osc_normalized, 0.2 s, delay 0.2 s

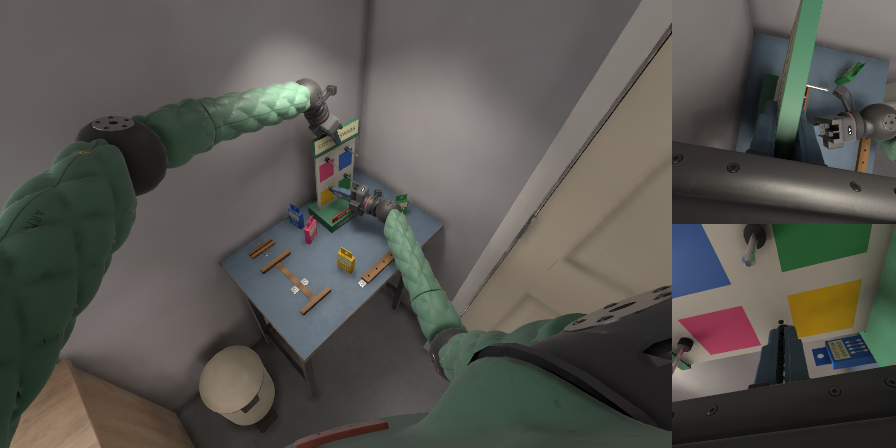R 887 -349 922, 80 60 -1, 0 -1 -100, 4. L 937 -366 1105, 17 -46 -87, -94 -34 0, 15. Base. Head -23 49. Camera 135 -35 1694, 60 -25 -76, -39 -92 0

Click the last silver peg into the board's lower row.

[0.039, 0.016, 0.000, -0.003, 0.002, 0.009, 1.00, 0.000, 0.000, 0.000, 0.000, 0.000, 0.000, 1.00, 0.000, 0.000, 0.000, 0.000, 0.000]
